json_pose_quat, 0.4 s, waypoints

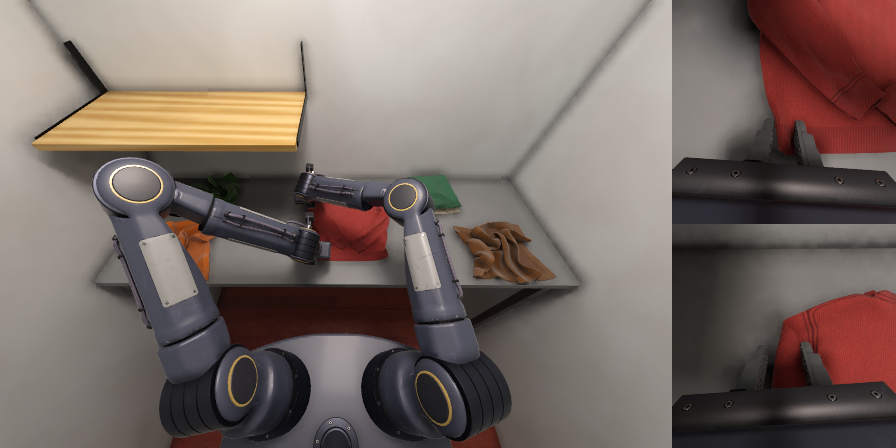R 670 96 818, 54 5 -84, 10 -99 1, 38. L 437 67 817, 45 -5 -89, -10 -100 0, 23. Base. Head 0 52. Camera 48 1 1468, 61 0 -79, 0 -100 0
{"right": {"position": [0.670, 0.096, 0.818], "rotation": [0.012, -0.958, -0.049, -0.283], "gripper": 0.038}, "left": {"position": [0.437, 0.067, 0.817], "rotation": [0.013, 0.971, -0.047, 0.233], "gripper": 0.023}, "base": [0.000, 0.000, 0.000], "head": [0.000, 0.908]}

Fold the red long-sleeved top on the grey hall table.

{"right": {"position": [0.669, 0.091, 0.814], "rotation": [0.011, -0.958, -0.049, -0.282], "gripper": 0.025}, "left": {"position": [0.437, 0.065, 0.815], "rotation": [0.012, 0.971, -0.047, 0.233], "gripper": 0.019}, "head": [0.002, 0.906]}
